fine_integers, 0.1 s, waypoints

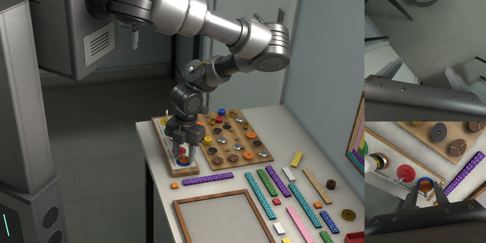R 283 -290 46, 0 0 -100, -1 -100 0, 40. L 633 172 170, 0 0 -100, 0 100 0, 110. Camera -801 -832 1010, 73 37 -57, 48 -88 3
28263,-28980,4582,-31412,168,48,4003,63284,17222,17041,2,-31414,-6,11000

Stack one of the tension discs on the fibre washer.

28264,-28979,7582,-31410,175,42,3936,63306,17231,16965,2,-31414,-3,11000
